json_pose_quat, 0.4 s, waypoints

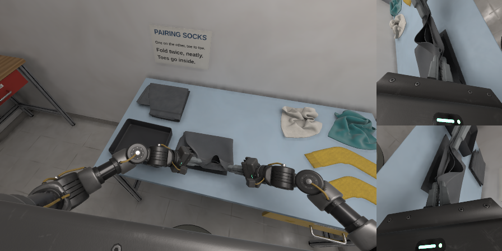R 440 -137 902, 31 73 -61, 53 40 75, 5. L 452 12 897, 27 -74 -61, -50 43 -75, 6. Base. Head 8 54. Camera 123 10 1626, 58 8 -81, 14 -99 0
{"right": {"position": [0.440, -0.137, 0.902], "rotation": [0.015, 0.324, 0.837, 0.440], "gripper": 0.005}, "left": {"position": [0.452, 0.012, 0.897], "rotation": [0.002, -0.299, 0.847, -0.439], "gripper": 0.006}, "base": [0.000, 0.000, 0.000], "head": [0.138, 0.941]}

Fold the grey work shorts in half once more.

{"right": {"position": [0.416, -0.139, 0.868], "rotation": [0.039, 0.262, 0.868, 0.421], "gripper": 0.001}, "left": {"position": [0.431, 0.015, 0.866], "rotation": [0.030, -0.237, 0.874, -0.424], "gripper": 0.004}, "head": [0.136, 0.941]}
